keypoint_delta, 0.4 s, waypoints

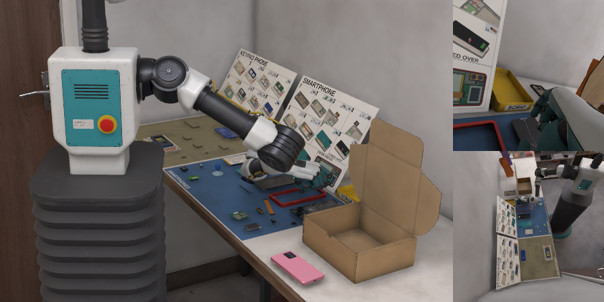R 290 909 1920, 43 89 12, 89 -40 -23, 22, tips 17 21 107, 17 73 107, 6 44 75, -10 40 66, -22 39 60. Base. Camera 956, 0 38 93, 100 -1 0

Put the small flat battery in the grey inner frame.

R499508427537489478524480458t500500500i500501500m500500500r500500500l500500500
